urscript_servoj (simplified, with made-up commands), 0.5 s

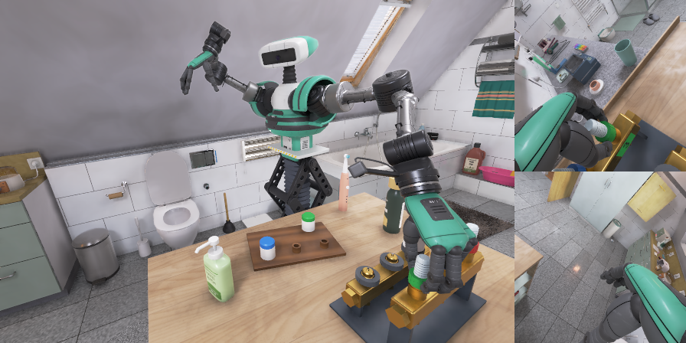R joints 121 18 -78 91 -96 100 -108, 429 33 1396, 0 0 -100, 100 0 0, 96, tips 15 -12 123, 21 106 124, 4 106 125, -13 107 122, -28 104 102. L joints 41 101 -63 67 81 -44 46, 302 808 1073, 1 0 -100, -40 -92 0, 24, tips 14 -26 124, 24 -67 125, 6 -64 125, -10 -43 56, -22 -42 51. Torso joints 396. Base. Camera 678 972 1393, -41 -85 -34, -89 46 -7
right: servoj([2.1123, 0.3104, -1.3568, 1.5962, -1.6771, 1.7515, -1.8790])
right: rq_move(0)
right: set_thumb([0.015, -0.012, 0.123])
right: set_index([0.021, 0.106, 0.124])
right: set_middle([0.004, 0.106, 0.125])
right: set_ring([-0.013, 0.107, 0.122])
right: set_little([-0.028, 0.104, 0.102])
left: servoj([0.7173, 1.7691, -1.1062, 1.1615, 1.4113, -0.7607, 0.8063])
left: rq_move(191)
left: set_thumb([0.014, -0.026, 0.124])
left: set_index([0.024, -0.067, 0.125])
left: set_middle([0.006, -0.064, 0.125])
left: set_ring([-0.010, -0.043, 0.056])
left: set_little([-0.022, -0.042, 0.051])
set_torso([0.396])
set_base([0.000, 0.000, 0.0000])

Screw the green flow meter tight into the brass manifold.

right: servoj([2.1104, 0.3144, -1.3571, 1.5970, -1.6776, 1.7499, -1.8816])
left: servoj([0.7745, 1.7835, -1.1869, 1.1155, 1.7052, -0.6421, 0.3325])
left: rq_move(232)
left: set_thumb([0.014, -0.040, 0.120])
left: set_index([0.023, -0.057, 0.122])
left: set_middle([0.006, -0.058, 0.123])
left: set_ring([-0.011, -0.043, 0.056])
left: set_little([-0.021, -0.041, 0.051])
set_base([0.000, 0.000, -0.0002])
